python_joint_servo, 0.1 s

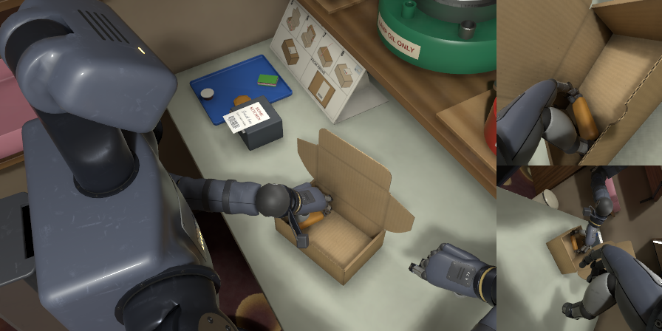R joints 37 26 -29 79 87 -94 -111, 523 -129 177, 24 36 -90, -66 74 12, 47, tips 15 5 124, 15 89 125, 6 44 74, -10 41 66, -22 39 60. L joints -8 16 -30 111 -24 -74 38, 401 180 24, -2 23 -97, -99 -10 0, 78, tips 15 1 124, 24 -92 126, 6 -93 126, -10 -41 63, -21 -40 57. Torso joints 827. Base. Camera 124 -419 1064, 15 61 -78, 93 -35 -10
right.servo_j([0.640, 0.459, -0.498, 1.378, 1.526, -1.646, -1.937])
right.gripper.move(0.047)
right.move_thumb(0.015, 0.005, 0.124)
right.move_index(0.015, 0.089, 0.125)
right.move_middle(0.006, 0.044, 0.074)
right.move_ring(-0.010, 0.041, 0.066)
right.move_little(-0.022, 0.039, 0.060)
left.servo_j([-0.148, 0.287, -0.532, 1.938, -0.415, -1.294, 0.670])
left.gripper.move(0.078)
left.move_thumb(0.015, 0.001, 0.124)
left.move_index(0.024, -0.092, 0.126)
left.move_middle(0.006, -0.093, 0.126)
left.move_ring(-0.010, -0.041, 0.063)
left.move_little(-0.021, -0.040, 0.057)
torso.move(0.827)
base.move(0.000, 0.000, 0.000)

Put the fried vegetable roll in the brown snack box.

right.gripper.move(0.046)
right.move_index(0.016, 0.089, 0.125)
right.move_ring(-0.010, 0.041, 0.065)
right.move_little(-0.021, 0.039, 0.060)
left.servo_j([-0.146, 0.285, -0.533, 1.929, -0.417, -1.289, 0.671])
left.gripper.move(0.075)
left.move_thumb(0.016, -0.002, 0.125)
left.move_index(0.024, -0.089, 0.126)
left.move_ring(-0.010, -0.041, 0.062)
